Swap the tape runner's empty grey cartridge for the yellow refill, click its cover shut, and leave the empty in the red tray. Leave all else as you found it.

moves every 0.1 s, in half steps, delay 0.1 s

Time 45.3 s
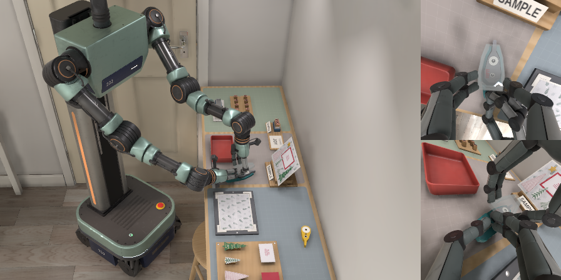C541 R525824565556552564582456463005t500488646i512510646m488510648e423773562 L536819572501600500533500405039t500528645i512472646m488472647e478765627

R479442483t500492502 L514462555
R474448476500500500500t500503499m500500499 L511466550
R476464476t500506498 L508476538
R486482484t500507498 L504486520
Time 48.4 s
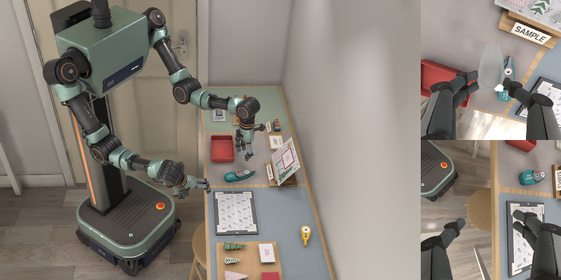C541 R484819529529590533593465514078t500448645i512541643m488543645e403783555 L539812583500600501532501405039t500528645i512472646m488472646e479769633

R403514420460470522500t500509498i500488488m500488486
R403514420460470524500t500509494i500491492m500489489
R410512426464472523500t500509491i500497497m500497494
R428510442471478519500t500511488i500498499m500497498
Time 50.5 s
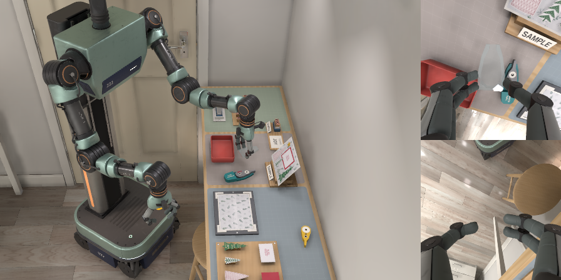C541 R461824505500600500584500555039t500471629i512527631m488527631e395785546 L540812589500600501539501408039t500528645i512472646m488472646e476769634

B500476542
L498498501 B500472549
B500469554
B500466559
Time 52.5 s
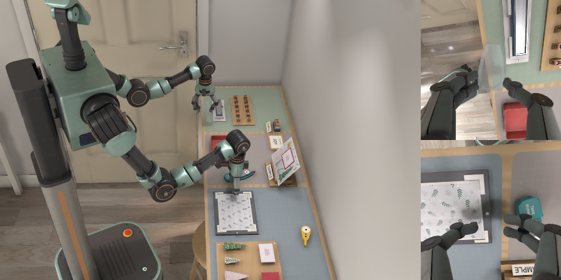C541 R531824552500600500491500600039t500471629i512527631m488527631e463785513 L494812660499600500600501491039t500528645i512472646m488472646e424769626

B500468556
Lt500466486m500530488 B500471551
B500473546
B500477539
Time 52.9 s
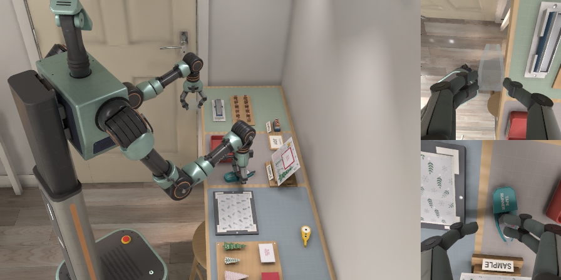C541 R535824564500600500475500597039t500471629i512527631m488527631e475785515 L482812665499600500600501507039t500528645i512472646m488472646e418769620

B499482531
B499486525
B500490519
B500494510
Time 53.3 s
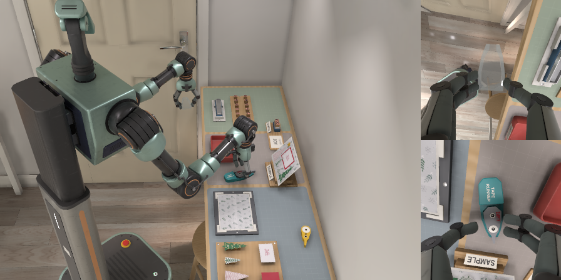C541 R537824571500600500467500594039t500471629i512527631m488527631e481785517 L475812667499600500599501515039t500529645i512472646m488472646e415769617

hold
hold
hold
R495508498
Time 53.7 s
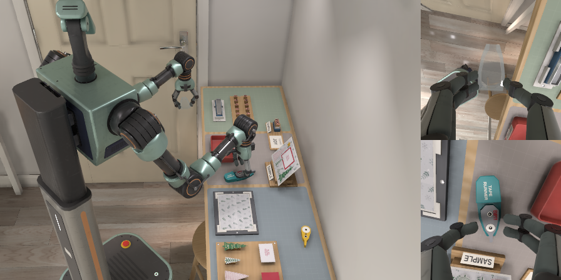C541 R537824571500600500467500594039t500471629i512527631m488527631e481785517 L475812667499600500599501515039t500529645i512472646m488472646e415769616

R493520494
R493524494
R494524496
R497518499
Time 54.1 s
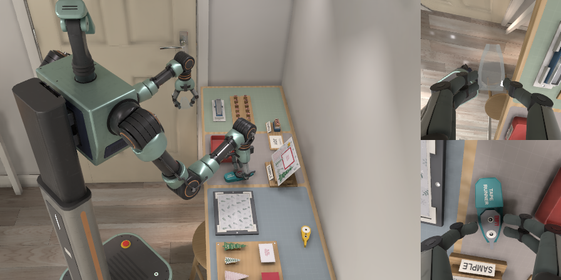C541 R536828570500600500467500594039t500471629i512527631m488527631e480786516 L475812667499600500599501515039t500529645i512472646m488472646e415769616

R498510501
hold
hold
hold
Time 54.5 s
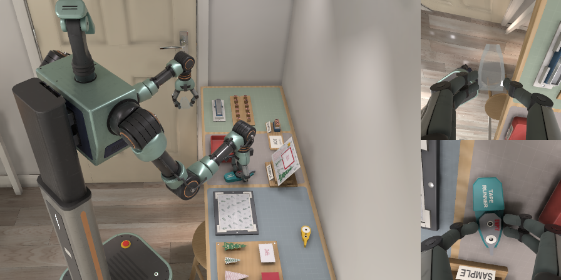C541 R536831570500600500467500594039t500471629i512527631m488527631e479786516 L475812667499600500599501515039t500529645i512472646m488472646e415769616

R497500499500502500500t500505500i500495500m500495500
R497502499
R497502499499502498500i500495500m500495500
R497502499t500498500i500498500m500495500
R497504499500500500500t500498500i500499500m500499500
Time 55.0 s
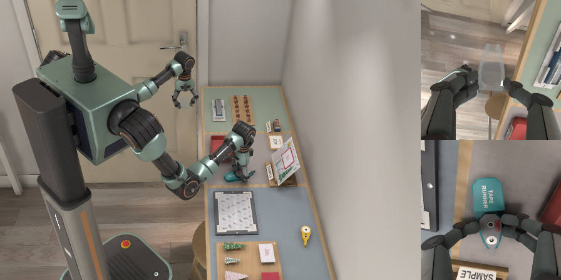C541 R536831570501600500468500595031t500475629i512523631m488523631e479787516 L475812667499600500599501515039t500529645i512472646m488472646e415769616

R499506498t500501499i500498499m500499499
Rt500504498i500497499m500499499
Rt500505498m500498499
R498496496
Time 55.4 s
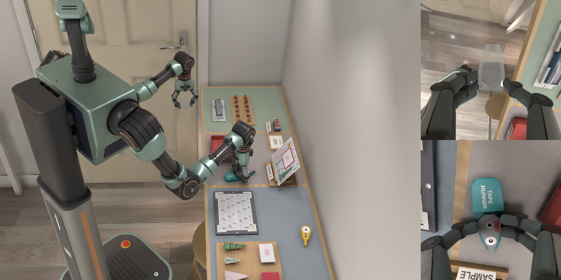C541 R536832571501600500468500595030t500474628i512522630m488521630e479786516 L475812667499600500599501515039t500529645i512472646m488472646e415769616

R498486496t500505499i500496500m500497500
R497474499
R498470501t500505499i500495499m500496499
R498480501m500495499
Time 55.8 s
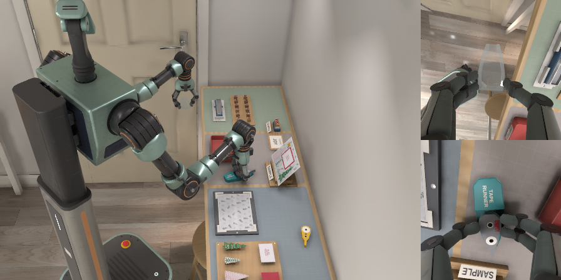C541 R536828570500600500468500595029t500475629i512522631m488521630e479786516 L475812667499600500599501515039t500529645i512472646m488472646e415769616

hold
R499498498
hold
hold
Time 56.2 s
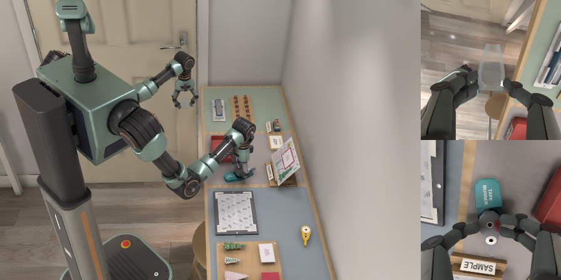C541 R536827570500600500468500595029t500475629i512522631m488521631e480786516 L475812667499600500599501515039t500529645i512472646m488472646e415769616

hold
R497472503500512500500
R494450511500528500500
R492460521500554500500
R490480531502578499500
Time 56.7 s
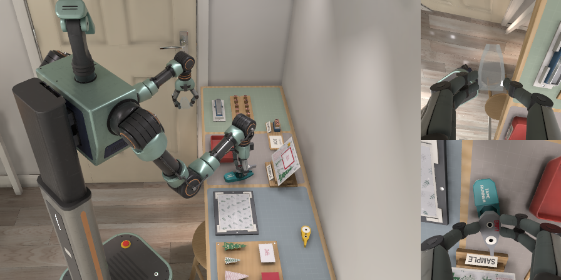C541 R535822571500600500477500597029t500475629i512522631m488521631e480785518 L475812667499600500599501515039t500529645i512472646m488472646e415769616

R487494534500590500500
R485496535500592500500
R485496535500592500500
R485498535500594500500
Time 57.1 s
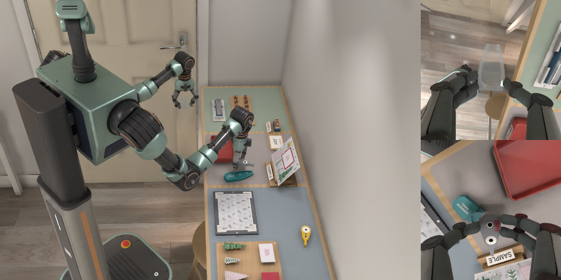C541 R533819579500600500540500592029t500475629i512522631m488521631e478784525 L475812667499600500599501515039t500529645i512472646m488472646e415769616

R487498534502594499500
R487498534502594499500
R487498534500594500500
R487498534500592500500
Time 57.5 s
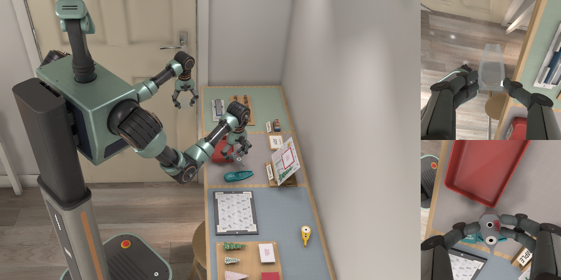C541 R530819587500600500591500542029t500475629i512522631m488521631e476782532 L475812667499600500599501515039t500529645i512472646m488472646e415769616

R487498534502594499500
R488496536502596499500
R488498536502594499500
R487498534500592500500
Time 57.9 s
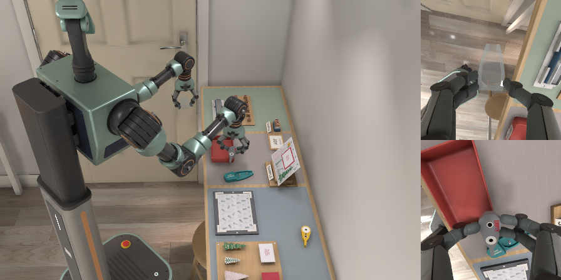C541 R528819595500600500596500472029t500475629i512522631m488521631e474780539 L475812667499600500599501515039t500529645i512472646m488472646e415769616

R487498534500594500500
R489498534502594499500
R488496532502588499500
R487500530500582500500
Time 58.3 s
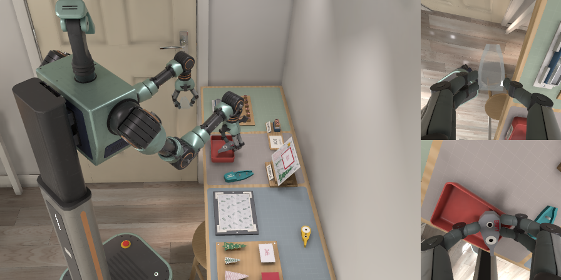C541 R526819603500600500554500416029t500475629i512522631m488521631e473777545 L475812667499600500599501515039t500529645i512472646m488472646e415769616

R489508525500568500500
R492514517500550500500
R497510508502526499500
R498500501502508499500
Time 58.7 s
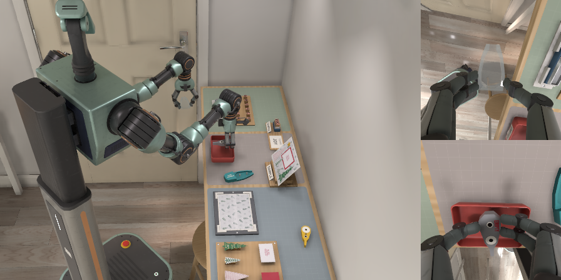C541 R524822609500600500504500400029t500475629i512522631m488521631e473774548 L475812667499600500599501515039t500529645i512472646m488472646e415769616

hold
hold
hold
hold
R496504495
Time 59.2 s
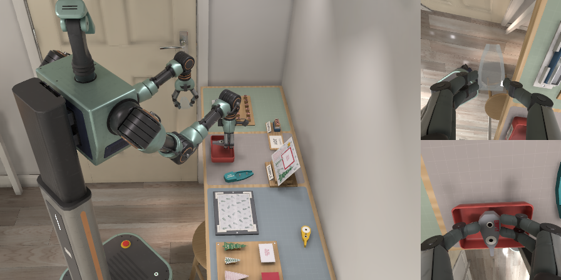C541 R524822609500600500502500400029t500475629i512522631m488521631e472774548 L475812667499600500599501515039t500529645i512472646m488472646e415769616

R493510494498500501500
R494520496
R497528497
R497532497
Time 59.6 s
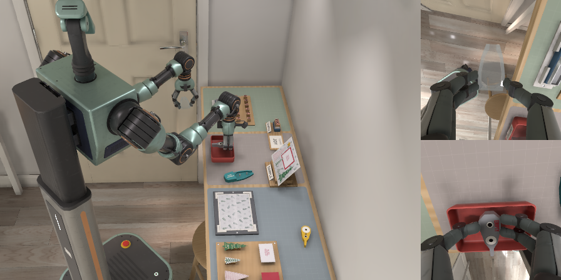C541 R523825609500600499502499400029t500475629i512522631m488521631e472775548 L475812667499600500599501515039t500529645i512472646m488472646e415769616

R499528498
R499520498
R499510498
hold
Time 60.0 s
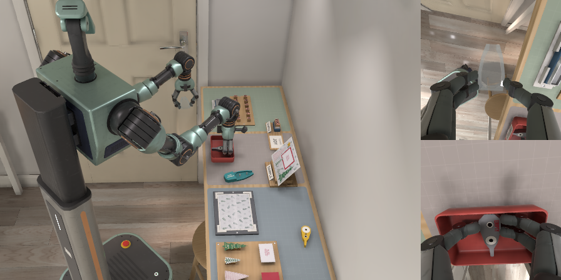C541 R523831609500600499502499400029t500475629i512522631m488521631e472775547 L475812667499600500599501515039t500529645i512472646m488472646e415769616

hold
Rt500503499i500498500m500498499
Rt500501500i500499500m500499500
Rt500498500i500502500m500502500
Rt500497500i500503500m500503500
Rt500496500i500504500m500504500
Rt500494500i500507500m500508500
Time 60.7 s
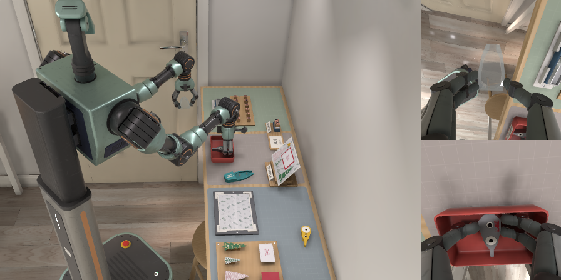C541 R523831609500600499502499400033t500473629i512523631m488522631e472775547 L475812667499600500599501515039t500529645i512472646m488472646e415769616

Rt500497500
hold
hold
hold
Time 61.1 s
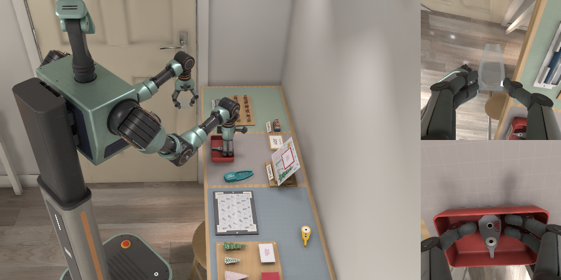C541 R523831608500600499502499400044t500469629i512530631m488530631e472775547 L475812667499600500599501515039t500529645i512472646m488472646e415769616

R499482498
R498452496500498500500
R496442471500478500500
R492460432501446502500
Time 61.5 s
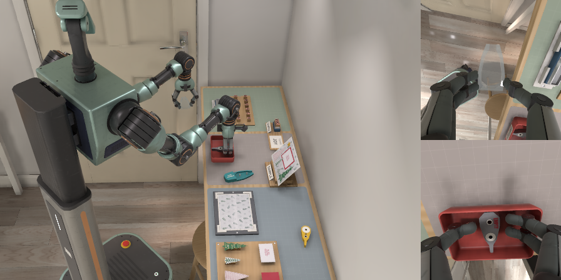C541 R523825608500600500505500400044t500469629i512530631m488530631e471776546 L475812667499600500599501515039t500529645i512472646m488472646e415769616

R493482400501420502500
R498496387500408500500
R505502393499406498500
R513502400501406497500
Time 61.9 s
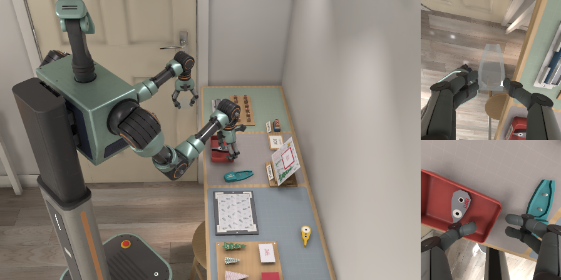C541 R522822586500600500562500421044t500469629i512530631m488530631e468786529 L475812667499600500599501515039t500529645i512472646m488472646e415769616

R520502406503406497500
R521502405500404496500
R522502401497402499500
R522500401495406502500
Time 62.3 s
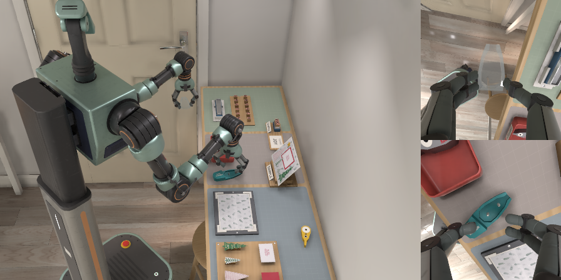C541 R526822565502600502598498483044t500469629i512530631m488530631e474790506 L475812667499600500599501515039t500529645i512472646m488472646e415769616

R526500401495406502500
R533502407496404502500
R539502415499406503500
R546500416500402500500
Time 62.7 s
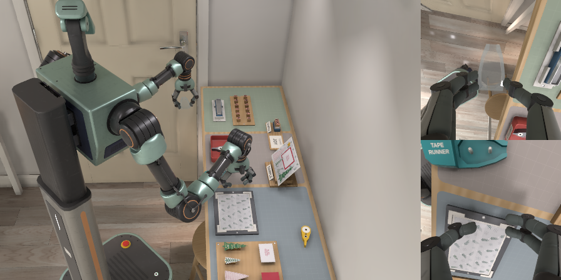C541 R531823546500600500590500544044t500469629i512530631m488530631e482785487 L475812667499600500599501515039t500529645i512472646m488472646e415769616

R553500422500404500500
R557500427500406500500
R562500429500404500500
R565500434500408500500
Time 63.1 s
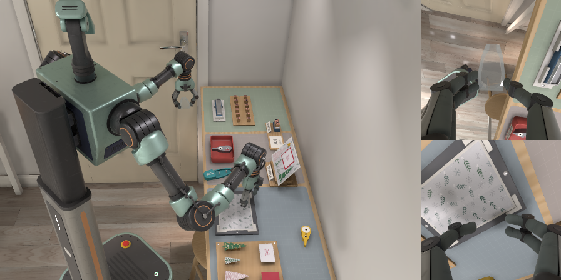C541 R543824529500600500537500593044t500469629i512530631m488530631e493772467 L475812667499600500599501515039t500529645i512472646m488472646e415769616

R565500438500414500500
R565500445500416500500
R567498448499416498500
R567498453499420498500
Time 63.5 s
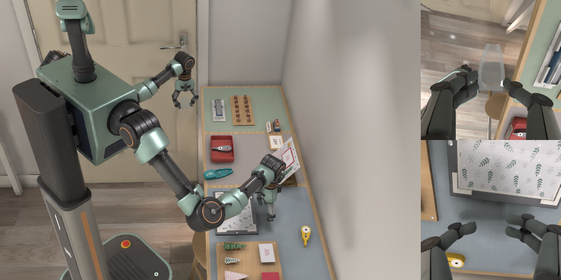C541 R560824513499600500464500593044t500469629i512530631m488530631e501760461 L475812667499600500599501515039t500529645i512472646m488472646e415769616

R568500457500426500500
R568500461500428500500
R569500463499428498500
R569498467499434498500
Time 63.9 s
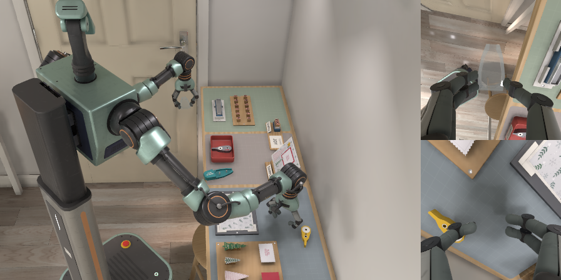C541 R574825505499600500424499565044t500469629i512530631m488530631e505760466 L475812667499600500599501515039t500529645i512472646m488472646e415769616

R558498474499444498500
R546498480499454498500
R529498487499468498500
hold
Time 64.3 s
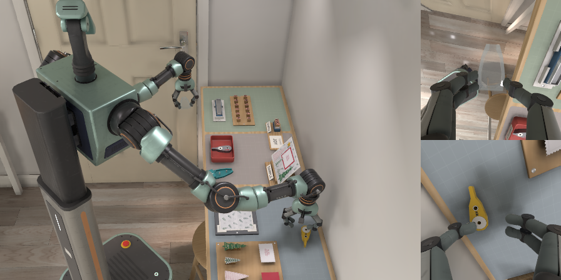C541 R588825498499600500403499524044t500469629i512530631m488530631e512758478 L475812667499600500599501515039t500529645i512472646m488472646e415769616

R499496498
hold
hold
hold
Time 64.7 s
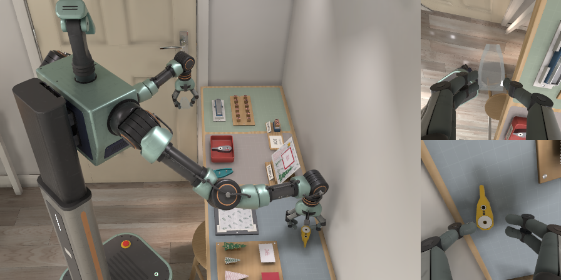C541 R589825498499600500402499521044t500469629i512530631m488530631e512758478 L475812667499600500599501515039t500529645i512472646m488472646e415769616

R503502503
R511508504501498497500
R511512504
R507518501
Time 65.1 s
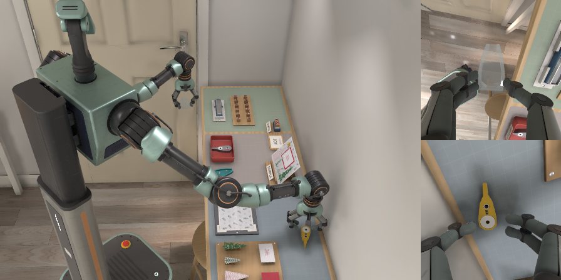C541 R591827498500600500402500520044t500469629i512530631m488530631e513758480 L475812667499600500599501515039t500529645i512472646m488472646e415769616

R503522503500498500500
R499522503
R496516502
R497508499
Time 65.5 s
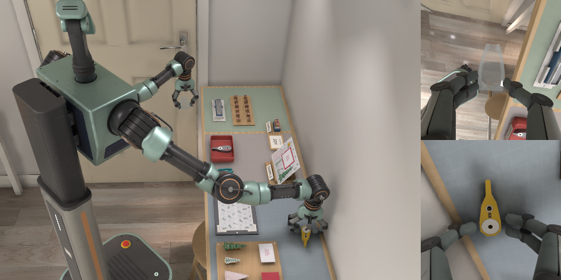C541 R592832499500600500402500519044t500469629i512530631m488530631e515758486 L475812667499600500599501515039t500529645i512472646m488472646e415769616

hold
hold
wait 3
R494496501
hold
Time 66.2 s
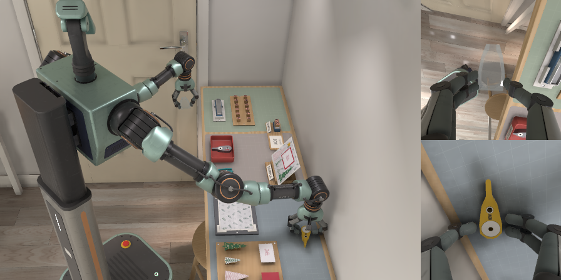C541 R592833499500600500402500519044t500469629i512530631m488530631e515758486 L475812667499600500599501515039t500529645i512472646m488472646e415769616

hold
hold
R497496499t500507500i500495500m500495500
hold
Ri500495500m500495500
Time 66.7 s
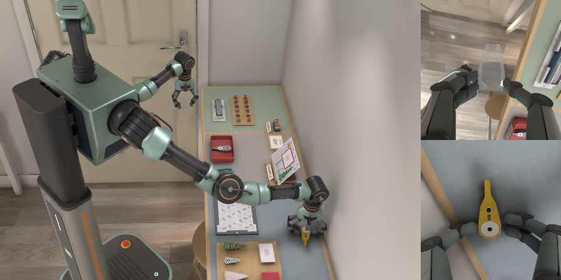C541 R592833499500600500402500519036t500474629i512527631m488527631e514758486 L475812667499600500599501515039t500529645i512472646m488472646e415769616

Ri500495500m500495500
Rt500501500i500495500m500495500
Rt500497500i500495500m500500499
Rt500498500i500499500m500499500
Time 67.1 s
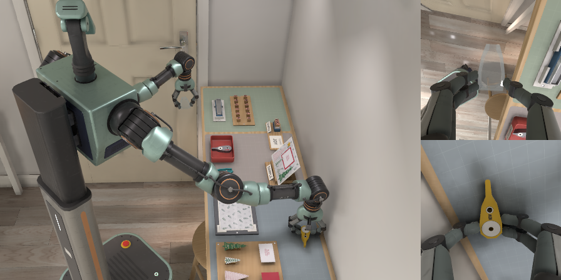C541 R592833499500600500402500519031t500475630i512523631m488524631e514758486 L475812667499600500599501515039t500529645i512472646m488472646e415769616

Rt500501499i500499499m500498499
Rt500505498i500498499m500496499
Rt500506498i500496498m500495498
R496494500
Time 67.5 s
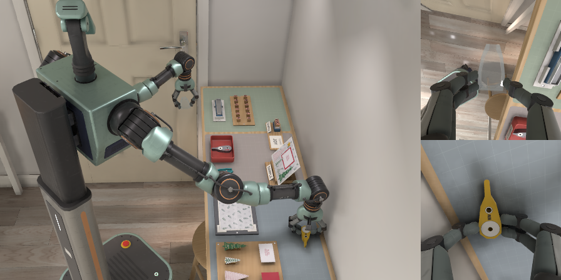C541 R592833499500600500402500519030t500475629i512522631m488523630e514758486 L475812667499600500599501515039t500529645i512472646m488472646e415769616

R496490500t500505498i500494498m500494498
R497486499
R497482499
R496482500
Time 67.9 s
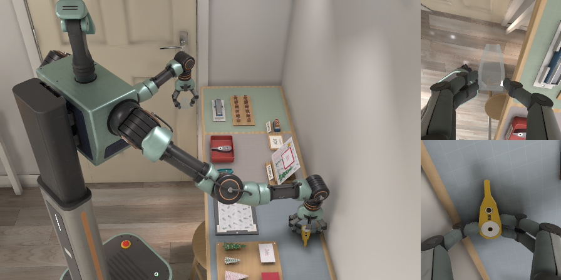C541 R592831499500600500402500519029t500475629i512521630m488522630e514758485 L475812667499600500599501515039t500529645i512472646m488472646e415769616

hold
hold
hold
R487490499 Lt500467487i500529489m500530487
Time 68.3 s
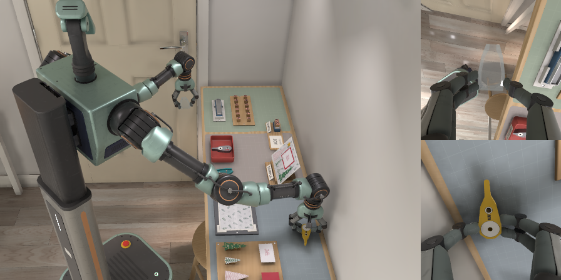C541 R592830499500600500402500519029t500475629i512521630m488522630e514758484 L475812667499600500599501515039t500529645i512472646m488472646e415769616

R476482500499502498500
R470468502499512498500
R469460505502526499500
R460472513503544501500 Lt500465485i500527490m500528488
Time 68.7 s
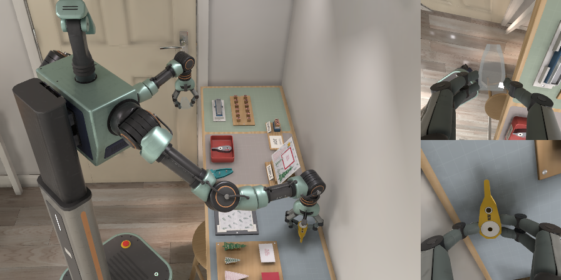C541 R586824499501600500404501529029t500475629i512521630m488522630e510759474 L475812667499600500599501515039t500530645i512473646m488473646e415769616

R450488520501560502500
R443496525501570502500
R442498526500574500500
R442498528500576500500
